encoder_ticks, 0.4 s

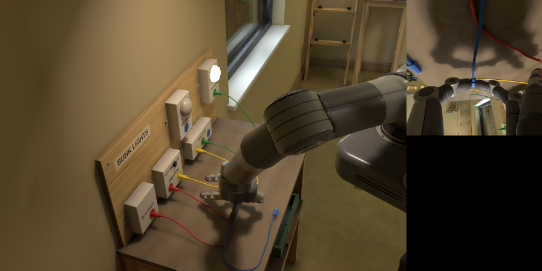R joints -87 74 -41 115 24 16 4, 458 193 42, 40 -43 -81, 83 54 12, 6, tips 0 -18 158, 30 121 160, 0 12 160, -30 120 161. Torso joints 931. Camera -273 885 976, 66 -50 -56, -64 -76 -7
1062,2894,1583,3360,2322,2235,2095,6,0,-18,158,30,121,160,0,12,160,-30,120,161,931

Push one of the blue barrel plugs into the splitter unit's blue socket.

1232,2820,1656,3482,2287,1813,2087,0,0,-11,155,30,115,165,0,3,155,-30,112,167,930
